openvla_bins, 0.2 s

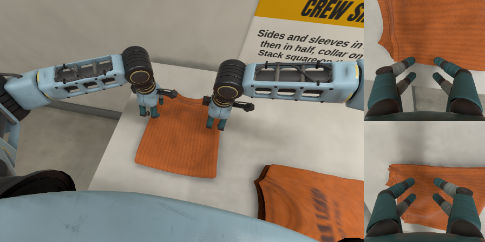R 116 -11 582, 3 37 93, -20 91 -36, 35, tips 19 -26 132, 19 25 131, -19 25 131, -19 -26 131. L -99 -50 603, 3 37 93, -20 91 -36, 34, tips 19 25 131, 19 -25 131, -19 -26 132, -19 26 131. Base. Head 12 60. Camera 1395, 0 -49 -87

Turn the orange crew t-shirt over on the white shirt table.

128 127 129 128 128 128 80 128 128 128 128 128 128 128 128 128 128 128 128 128 127 129 128 128 128 78 128 128 128 128 128 128 128 128 128 128 128 128 116 128 128 128 128
